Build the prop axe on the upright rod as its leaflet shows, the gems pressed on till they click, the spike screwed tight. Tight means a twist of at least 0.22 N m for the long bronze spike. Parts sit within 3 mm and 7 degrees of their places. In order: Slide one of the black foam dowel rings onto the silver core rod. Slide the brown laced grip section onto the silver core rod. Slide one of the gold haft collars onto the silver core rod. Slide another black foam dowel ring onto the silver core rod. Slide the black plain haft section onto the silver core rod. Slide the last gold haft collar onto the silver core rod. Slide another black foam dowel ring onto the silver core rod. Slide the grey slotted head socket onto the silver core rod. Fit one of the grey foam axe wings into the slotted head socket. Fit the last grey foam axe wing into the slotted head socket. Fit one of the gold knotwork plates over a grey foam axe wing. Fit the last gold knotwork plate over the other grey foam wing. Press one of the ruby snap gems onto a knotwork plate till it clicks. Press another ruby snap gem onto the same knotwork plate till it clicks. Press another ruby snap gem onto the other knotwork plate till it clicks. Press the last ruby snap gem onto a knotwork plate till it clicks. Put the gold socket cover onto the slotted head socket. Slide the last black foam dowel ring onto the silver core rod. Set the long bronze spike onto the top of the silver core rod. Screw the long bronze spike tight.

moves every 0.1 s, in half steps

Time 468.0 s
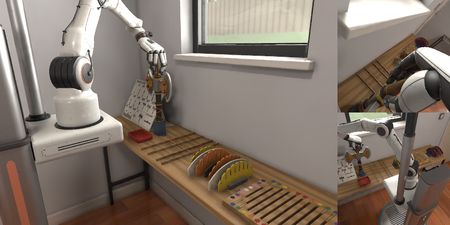C516 R481540595501600501571500430023t522544676i534589678m508589678r486560580l469559572e428451513

R498498499497588503500
R500498497497582503500
R500498497499572502500
R500498494500564503500
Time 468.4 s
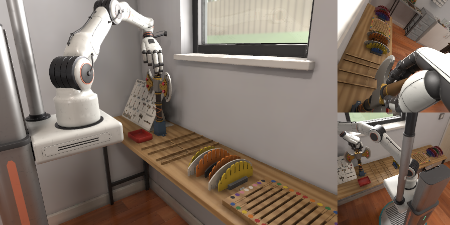C516 R481540595501600500525500403023t522544676i534589678m508589678r486560580l469559572e436466527

R498498496500542503500t503531489i497483494m500482492r499501499
R500498497500518503500
hold
hold
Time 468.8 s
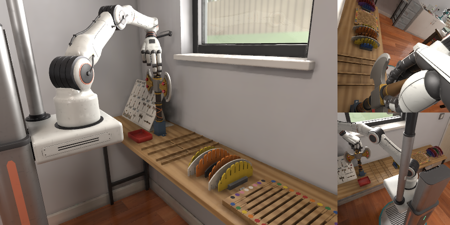C516 R481540595500600500506500400023t521544676i534588678m509589678r485561579l469559572e440472530

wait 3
R500496494
hold
hold
Rt503527491i497486495m499485493
Rt501512497i499494498m499494497
Rt500499500i500501500m500501500
Rt500499500i500501500
Rt500499500i500501500m501501500
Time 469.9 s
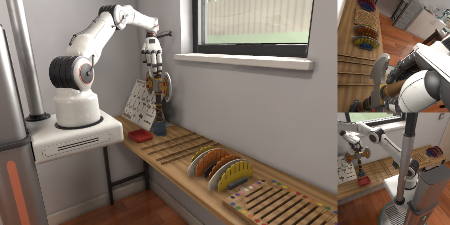C516 R481540595499600500506500400028t521542677i534590678m509591678r485561579l469559572e440472530

Rt500499500i500502500m500502500
R498498496t500497500i500504500m500505500r500500501l500500501
Rt500492500i500507500m500508500r500499502l500499502
Rt500494500i499506500m500506500r500497509l501497507
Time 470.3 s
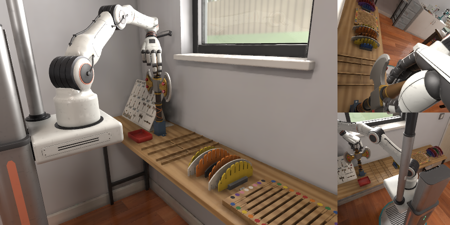C516 R481540595500600500506500400037t521537677i534595678m510596678r485560580l468559573e440471530

Rr500498506l501498505
Rr501496506l501498507
Rr501498505l501499506
R498500496501498498500
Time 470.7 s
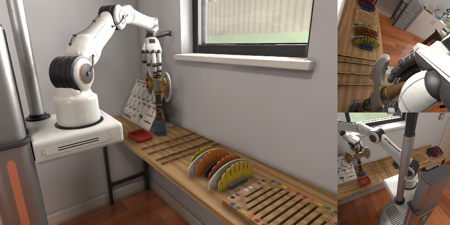C516 R481540595500600500506500400043t521534677i533598678m509599678r486556588l469556581e440472530

R500498494500476500500r500500503
R500496497500448500500r499501502l501500501
R497496497501432498500r499501502
R497496497501424498500
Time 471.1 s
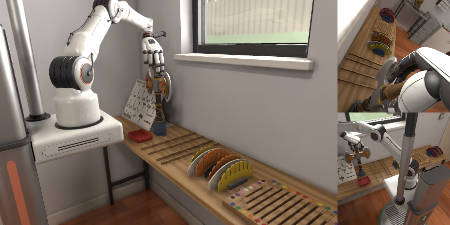C516 R481540595499600500538500407044t521534677i533598678m509599678r486557593l470556584e435463525

R500496497501416498500
R500494497501412498500
R497494497501408498500
R497494497501408498500
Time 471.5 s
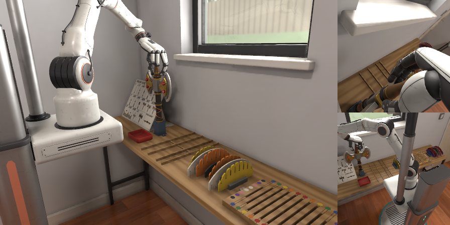C516 R481541595499600499583500444044t521534677i533598678m509599678r486557593l470556584e427448509

R498496496501408498500
R498496496501408498500
R498494496503408500500
R498494496503416500500
